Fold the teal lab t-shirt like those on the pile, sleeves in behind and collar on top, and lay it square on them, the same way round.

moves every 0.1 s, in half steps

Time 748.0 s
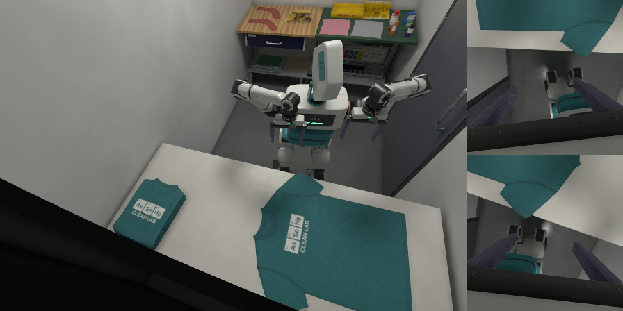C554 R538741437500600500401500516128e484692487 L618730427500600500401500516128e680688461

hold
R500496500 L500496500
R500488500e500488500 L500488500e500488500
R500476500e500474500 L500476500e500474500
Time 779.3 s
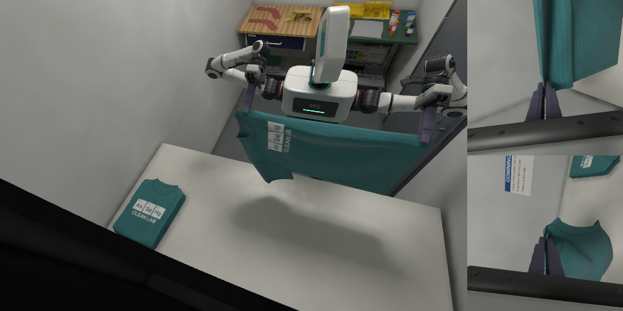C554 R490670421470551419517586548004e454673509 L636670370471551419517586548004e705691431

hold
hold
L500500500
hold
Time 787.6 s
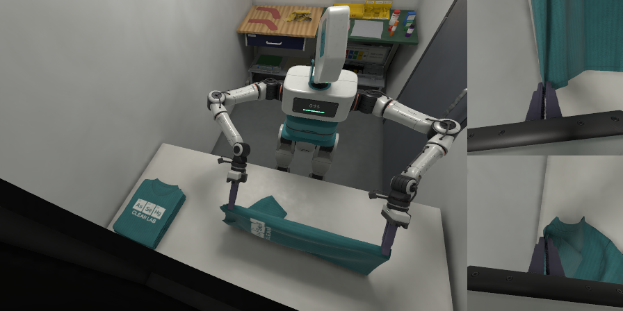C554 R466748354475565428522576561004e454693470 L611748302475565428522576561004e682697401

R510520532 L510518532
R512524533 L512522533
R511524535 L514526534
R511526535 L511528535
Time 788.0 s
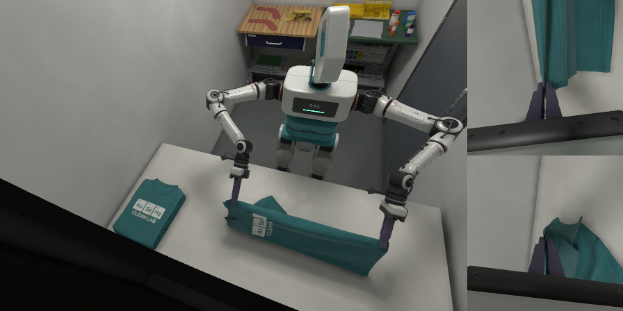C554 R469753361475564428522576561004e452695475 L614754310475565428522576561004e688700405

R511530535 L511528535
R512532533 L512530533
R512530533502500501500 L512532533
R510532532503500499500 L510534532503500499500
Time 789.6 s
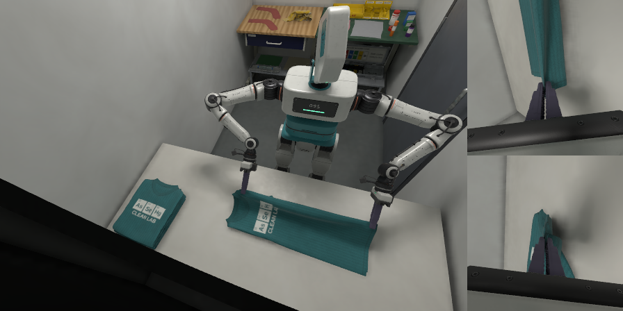C554 R479783389476569432523572565004e447708486 L624783338476570432523572566004e700710419

R511534531505502498500e499508502 L509534530504500497500
R509534530505500498500e501508503 L511534531505500498500
R511534531505500498500e501512503 L511534531505500498500
R510534532e498508504 L511534531505500498500
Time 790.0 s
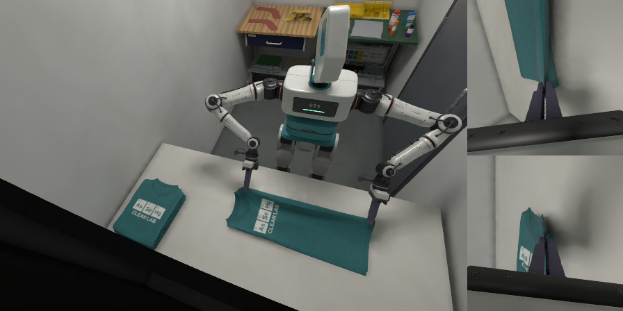C554 R481791396477572435524569568004e447710487 L626790344477572435524569568004e702711420

R510534532505500498500e499510506 L511534531505500498500e507504508
R511528531505500498500e499512506 L511530531505500498500e505498507
R510526528505500498500e501510503 L510524528505500498500
R508526524505500498500e498506504 L509524525505500498500
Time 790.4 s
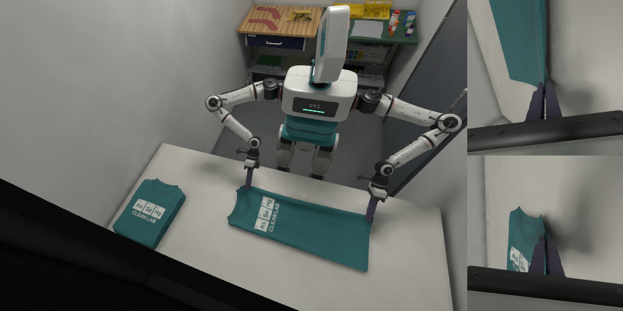C554 R483797402478575437525567570004e447713488 L628797351478575437525566571004e703711422

R507522522505500498500 L509522523505500498500
R508516520 L508518520
R506514519503500499500 L505514516503500499500
R504512513503500499500 L502512513504500500500
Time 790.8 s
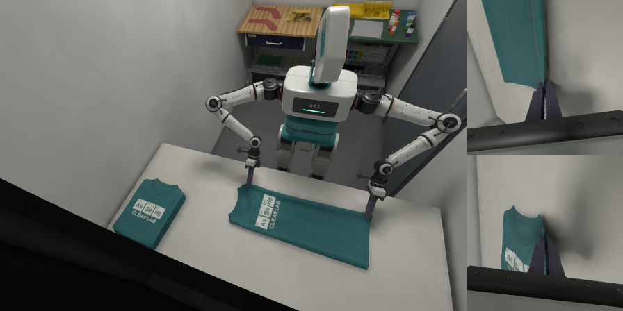C554 R485801406479576439526565572004e447714488 L630801355479576439525565572004e703712424

R503508508503500499500 L502510510
R502504505503500499500 L503506506
L501500503501500498500
R500500500
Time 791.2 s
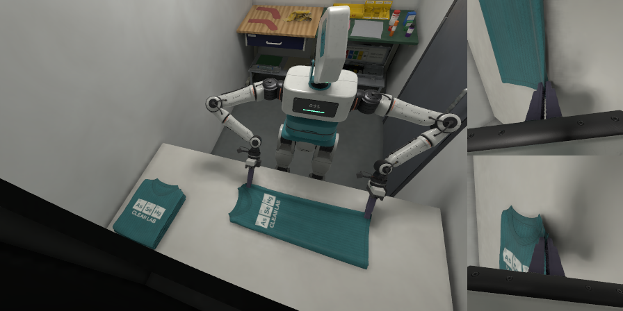C554 R485801407479577440526564572004e447714489 L630801356479577440526564573004e704712424

hold
hold
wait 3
R501502503503500499500 L503504504503500499500
R502504505507500499500 L503506508505500498500
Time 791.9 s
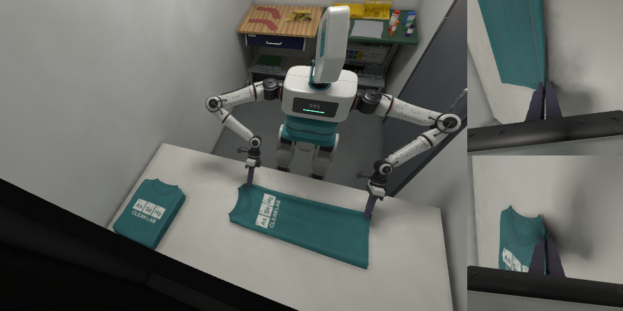C554 R485802408479578441526563573004e447714488 L630802356479578441526563574004e704712424

R503504508508500497500 L504504509508500497500
R503502508508500497519 L503502508508500497519
R502500505508500497500 L502500505507500499500
R501500503 L501500503505500498500
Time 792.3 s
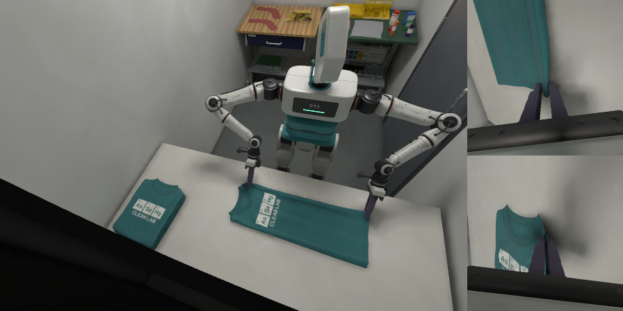C554 R486802409481581445527558577009e447713488 L631802358480581445527558577024e704712424

R499498502503500499500 L502498501
hold
R502498501 L499498502
R502498501 L501498503
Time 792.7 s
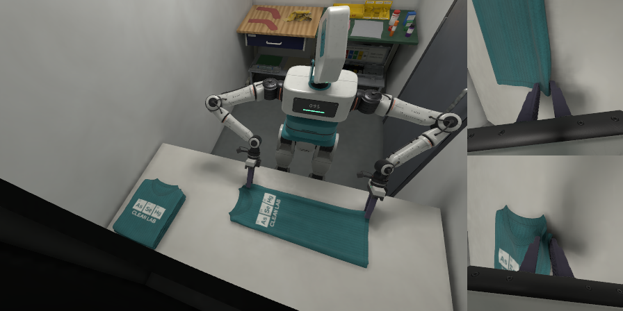C554 R486802409481582446527557577023e447713488 L631802358481582446527558577023e704712424

R503498504503500499500 L502496505503500499500
R501496507505500498500 L502496505505500498500
R503496511508500497500 L504496509508500497500
R505494516511500497500 L506494514511500497500
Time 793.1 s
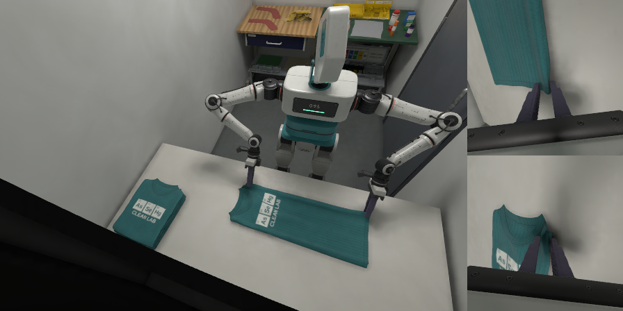C554 R487801411482585450528553580023e447712488 L632801360482585450528553580023e704711424

R506490519513500496500 L506490519513500496500
R507486522517500493500 L507486522517500493500
R508482524520500492500 L508482524520500492500
R509476523522500493503 L508478524522500493503
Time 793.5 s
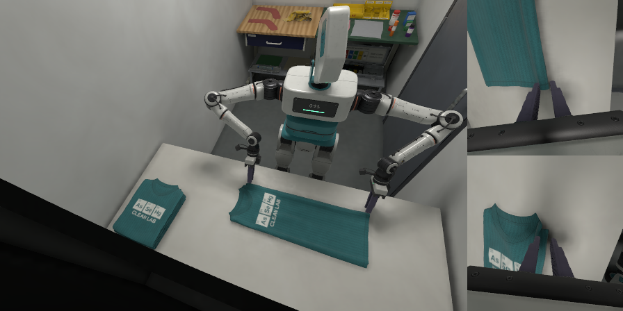C554 R488797416487591462531541586023e446708490 L633797365487591461530541586023e704710425

R508468520522500493500 L508468520522500493500
R505460516522500493515 L506460514522500493515
R503452508522500493500e506466488 L503452508522500493500
R502446501522500493533 L499444502523500491534e481478472
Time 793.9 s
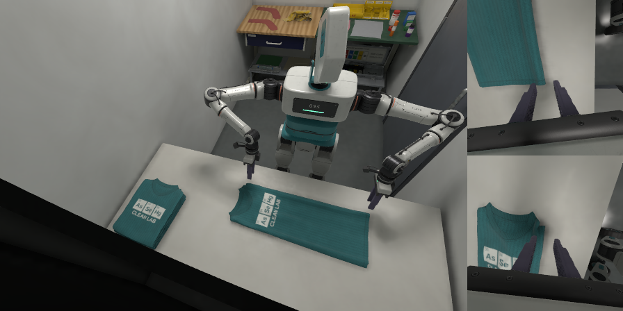C554 R489788419492597477532525591048e447702489 L634788368491597477532525591049e703708423

R498442495523502491500 L498442495523500491500e473472461
R496442491523502491519 L497442489520500492519e472470463
R498448487522500493500 L496448487520500492500
R498454486518500496506 L494454486517500493507
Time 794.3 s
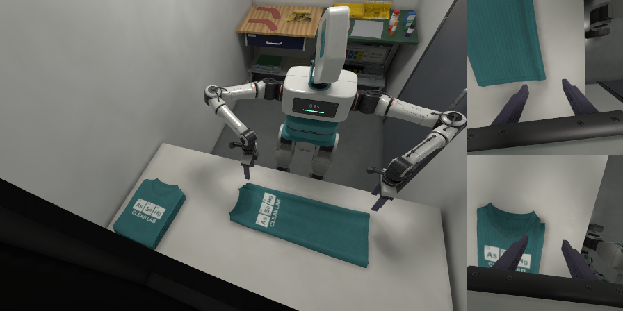C554 R488775416497600493533508594083e449695484 L634775365497600492533508594084e697702415

R497468489513500496500 L495468488513500496500
R497480494509500496500 L497480492511500497500
R497490496
hold
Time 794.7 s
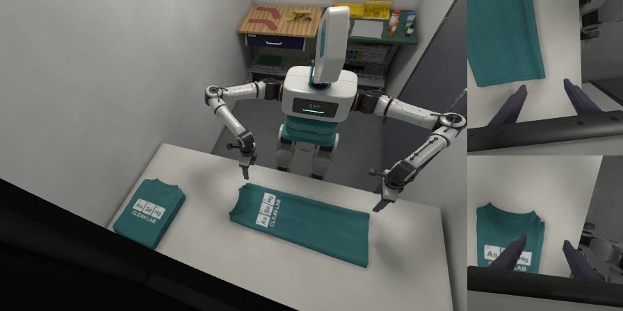C554 R488771415500600498534502594083e450693480 L633772364499600499533502594084e693699410

hold
L500500500
hold
B501500504
B505500517
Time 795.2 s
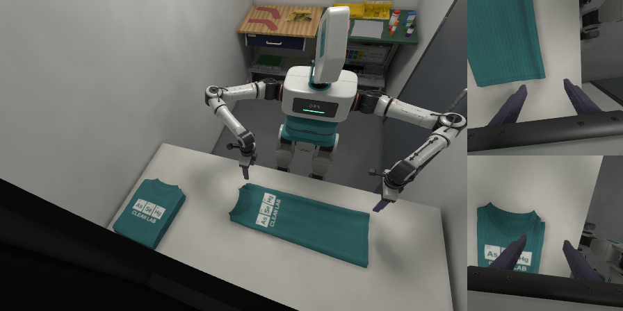C554 R488771414499600498533502594083e450693479 L633772364499600498533502594084e693699411

B511500534
R502502496 L503502499 B515501550
B518501559
R503500499 L504500502 B519501562
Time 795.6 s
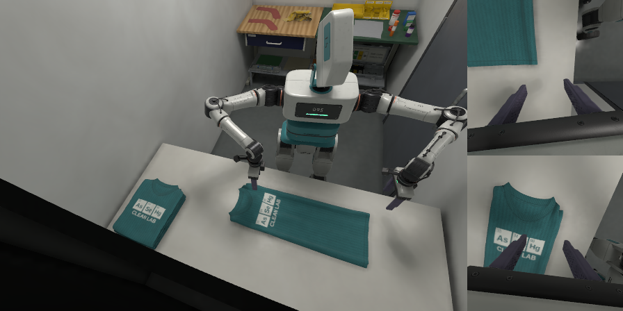C554 R499772396500600498520502598083e452693455 L650772366500600498520502598084e702699421

B519501560
L500500500 B516501552
B512500538
B506500520
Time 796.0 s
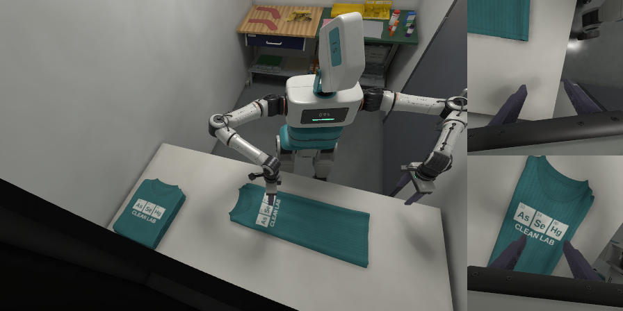C554 R514772377500600498504502600083e458693428 L668772371500600498504502600084e711699434

L497498501
R496498503 L496498498
L498500499
R500500500
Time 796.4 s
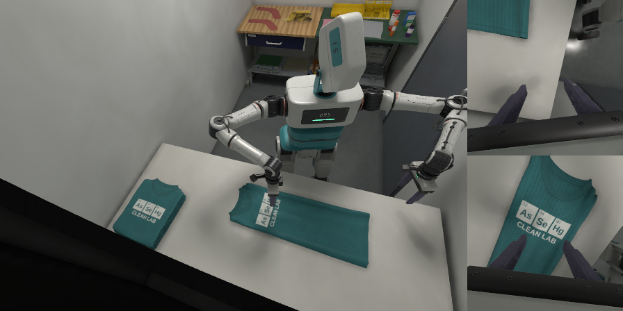C554 R514771376500600498503502600083e459693427 L668771372500600498503502600084e711699434

hold
hold
hold
R503502495500496500500 L486502502500496500500
R506504488500490500500 L470504502500490500500
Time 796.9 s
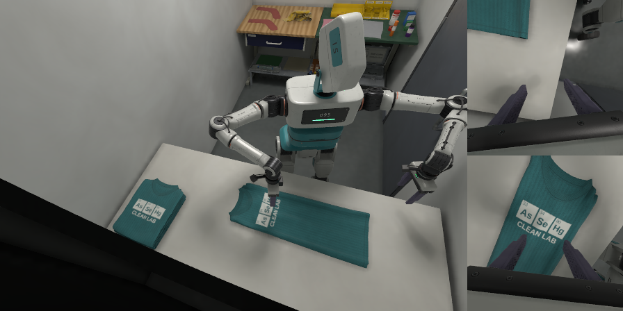C554 R515772376500600498502502600083e459693426 L667772372500600498502502600084e711699434

R511508483500484500500 L452506502500484500500
R514510478500480500500 L436510505500480500500
R519512472500474500500 L419512508500474500500
R522514466500470500500 L406514507502470501500e463486445
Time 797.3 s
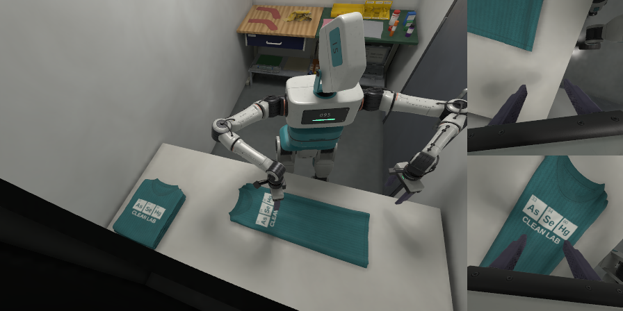C554 R518774371500600498487502599083e462694421 L653774373501600498486502599084e707698426

R522516462500468500500 L400516506501468503500e454484440
R522516462500466500500 L399516508499466502500
R524514463500466500500 L398514510500466500500
R524514463500468500500 L396514509502468501500
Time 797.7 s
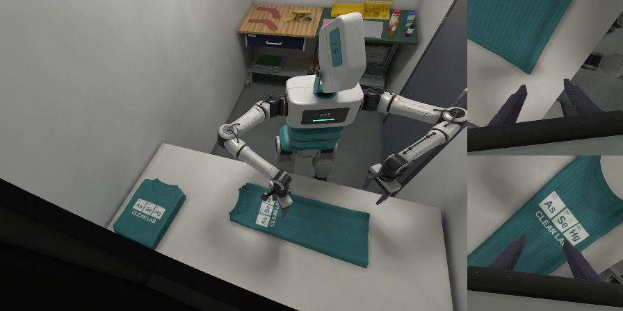C554 R523777362500600499462501592083e469695414 L631777375501600499462502593084e695696412

R524516463500468500500 L397514507501468503500
R524516463500468500500 L397514507499466502497e425496445
R524514463497468501500 L399514508499466502500e420498450
R524514463497466501500 L399516508501466503500e413502455
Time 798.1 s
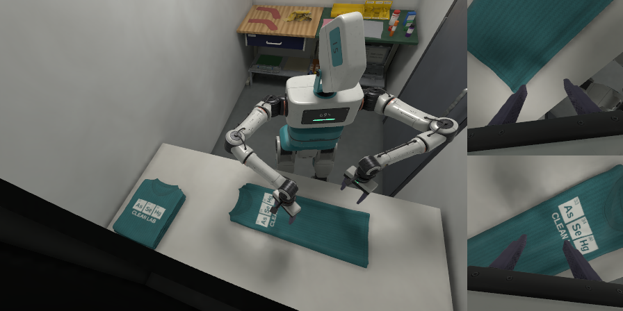C554 R528780354500600499440501580083e477698407 L608780377501600499440501580081e677695400

R523516465500466500500 L399516508501466503500e412504461
R523514465500468500500 L397514507499468502500
R522514462500468500500 L397514507499468502500
R522516462500466500500 L399516508499466502500
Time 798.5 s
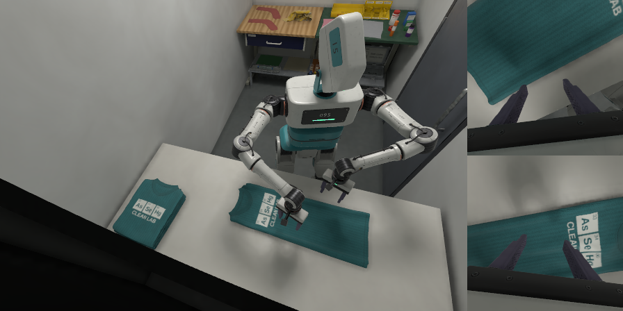C554 R533784346500600500422500562083e485701402 L585784379501600500422501563081e657697392

R524516463500466500500 L400514506499466502500e404510486
R523514465497468501500 L401514507501468503500e409508493
R518512469497474501500 L415512508501474503500
R516510474500478500500 L431510507499478502500
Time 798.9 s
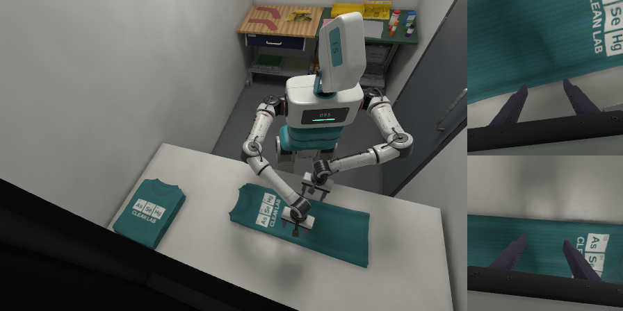C554 R538787338500600500409500542083e494705398 L564787381500600500409500542081e636700390

R513508480500482500500 L448508505499482502500
R509506487498488499500 L463506501500488500500
R504502493 L482502500
hold
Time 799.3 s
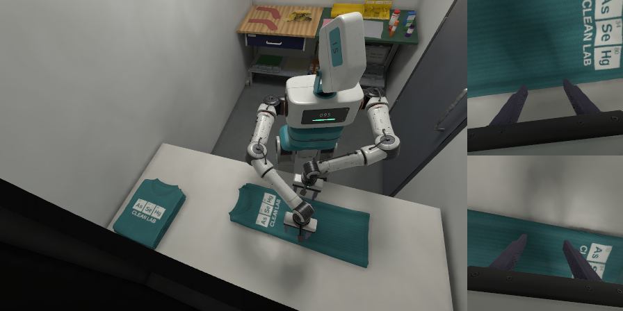C554 R540788335500600500406500533083e498706396 L556788382501600500406501533081e628702391

L500500500499500502500
L500500500
hold
R500502500 L500502500
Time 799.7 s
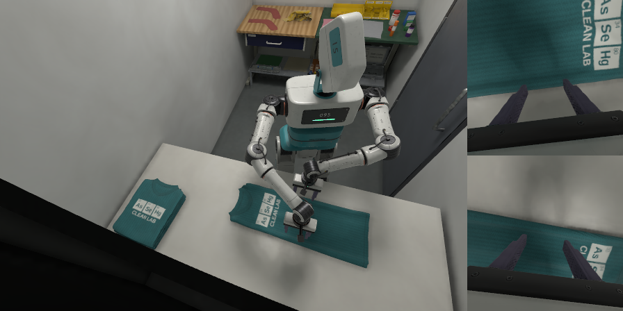C554 R540788335500600500406500534083e498706396 L556788382500600500406500533081e628702391

R500512500 L500512500
R500524500 L500524500
R500534500 L500534500
R499540502 L500540500
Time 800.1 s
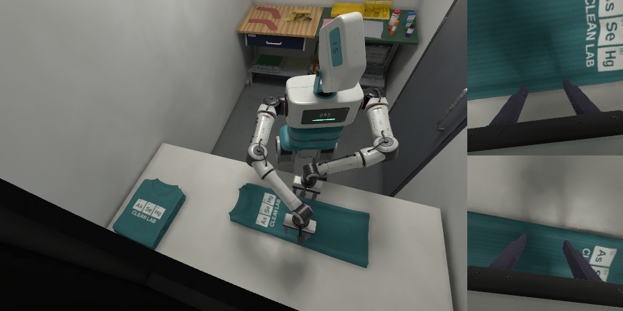C554 R540794335500600500406500534083e498709396 L556794382500600500406500533081e628705391

R497542501499498502500 L500542500
R497542501 L500542500
R500536500500500500500 L500536500e493512501
R500528500e507512499 L498528499e494508499
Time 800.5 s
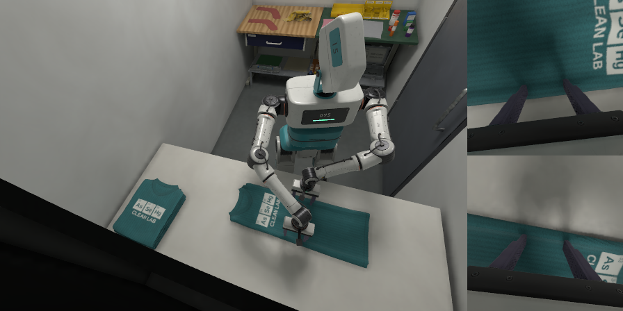C554 R539803335500600500406500533083e500714396 L556803382500600500406500533081e626709391

R500514500 L500514500
R500504500500500500497 L500504500
R500502500500500500496 L500502500
R500500500500500500508 L500502500500502500500
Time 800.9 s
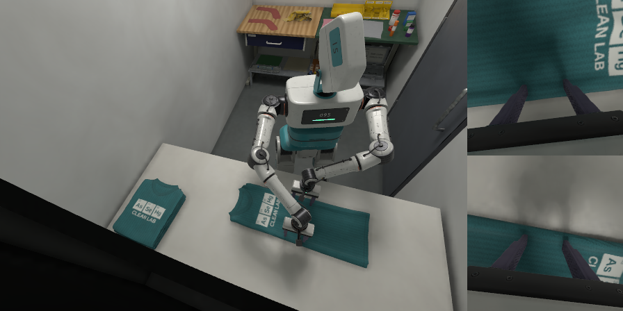C554 R539804335500600500406500533079e500714396 L556804382500600500406500533081e626710391

R500500500
hold
hold
hold
R500502500 L500502500
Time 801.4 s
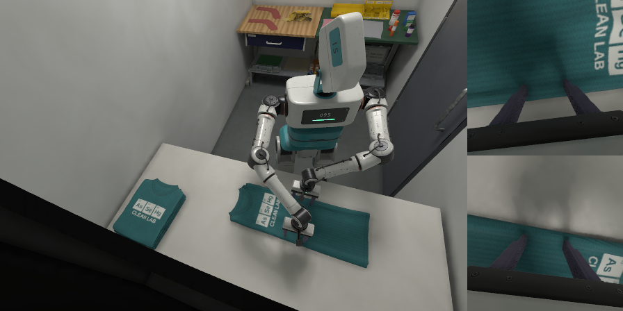C554 R539804335500600500406500533081e500714396 L556804382500600500406500534081e626710391

R500504500 L500504500
R500506500
R500508500 L500504500
R500508500 L500504500
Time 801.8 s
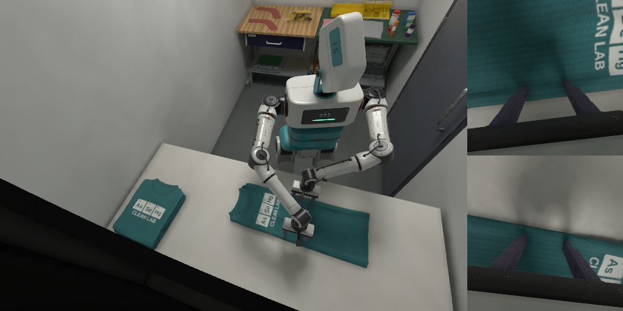C554 R539805335500600500406500533081e501715396 L556804382500600500406500534081e626711391

R500508500 L500504500
R500508500 L500504500
L500504500
R500506500 L500504500
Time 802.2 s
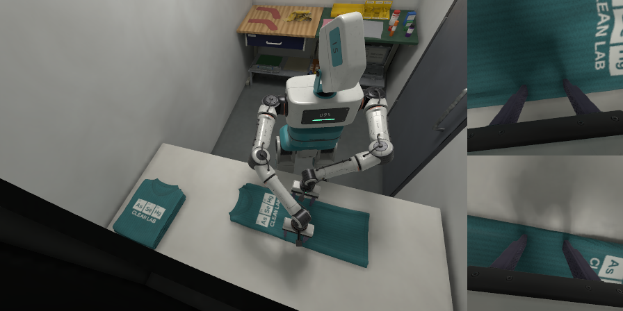C554 R539806335500600500406500533081e501715396 L556805382500600500406500534081e626711391

R500508500
L500504500
L500506500
hold
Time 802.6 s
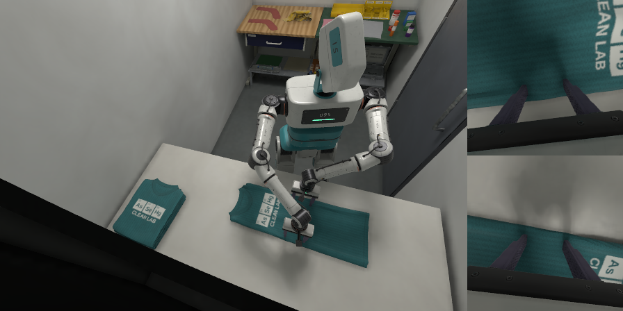C554 R539806335500600500406500533081e501715396 L556805382500600500406500534081e626711391

R500508500
L499504497
L499506497
hold
hold
R500510500 L500506500
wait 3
R500508500500500500490 L500506500500500500490
hold
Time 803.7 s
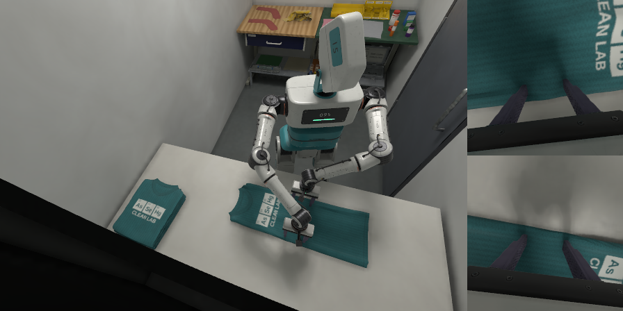C554 R539806335500600500406500533081e501715396 L556806382500600500406500534081e626712392

hold
hold
hold
R497510501 L501506498
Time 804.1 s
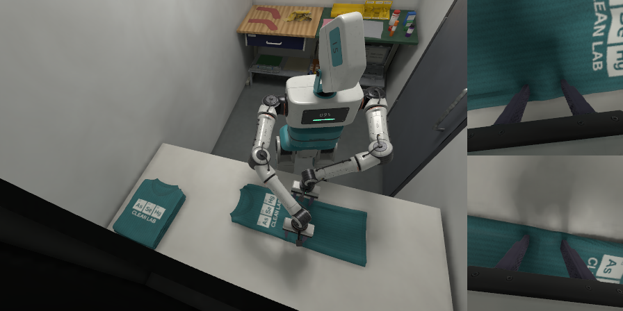C554 R540806335500600499406500533071e501715396 L556806382500600500406500534071e626712392

R497510501502500501490 L501506498500500500490
R497510501502500501490 L501508498500500500490
hold
hold
R499510502500500500492 L500506500501500498492
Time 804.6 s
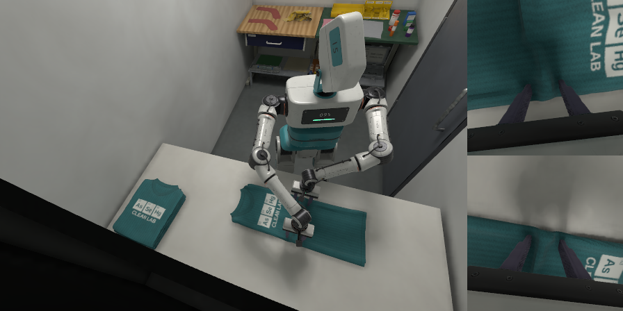C554 R539806335500600500406500533061e501716396 L556806382499600500406500534061e626712391

hold
L501508498
hold
hold
hold
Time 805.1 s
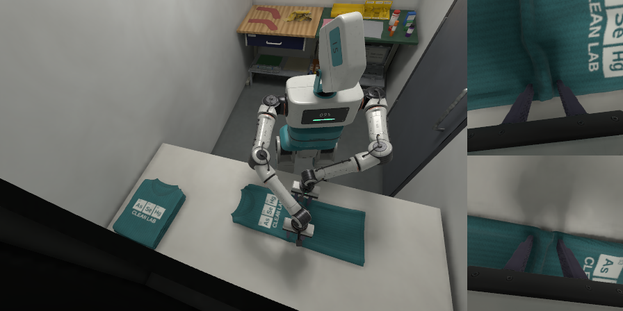C554 R539806335500600499406500533053e501715396 L556806382500600500406500534053e625712392

R500510500502500501490 L503508499500500500490
hold
hold
hold
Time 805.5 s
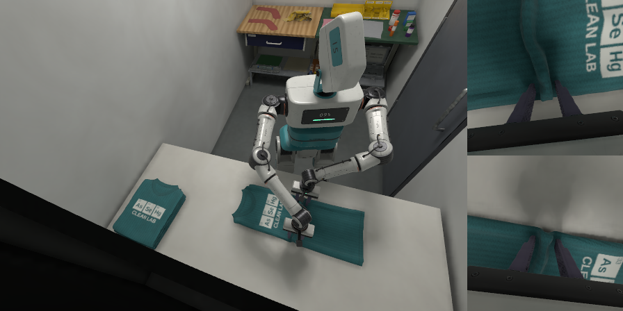C554 R540806335499600500406499533044e502716395 L556806382499600500406499534044e626712391

R499510502500500500490 L502508501501500498491
R499510502500500500490
R497510501
hold
